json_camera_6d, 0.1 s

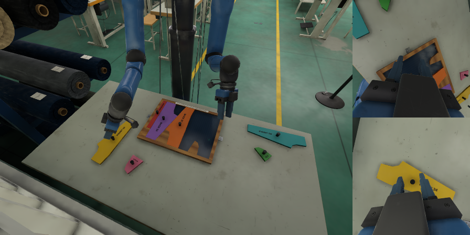R -317 69 751, -49 58 65, -3 -76 65, 42. L 222 -9 736, 1 94 34, -84 19 -51, 42. Base. Camera 684, -1 -65 -76
{"right": {"position": [-0.317, 0.069, 0.751], "rotation": [-0.869, -0.300, -0.393, -0.030, -0.761, 0.648], "gripper": 0.042}, "left": {"position": [0.222, -0.009, 0.736], "rotation": [0.546, 0.280, -0.790, -0.838, 0.189, -0.512], "gripper": 0.042}, "base": [0.000, 0.000, 0.000]}

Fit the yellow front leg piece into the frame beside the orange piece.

{"right": {"position": [-0.318, 0.071, 0.754], "rotation": [-0.870, -0.299, -0.392, -0.030, -0.761, 0.648], "gripper": 0.042}, "left": {"position": [0.221, -0.010, 0.735], "rotation": [0.545, 0.279, -0.791, -0.838, 0.189, -0.511], "gripper": 0.042}, "base": [0.000, 0.000, 0.000]}
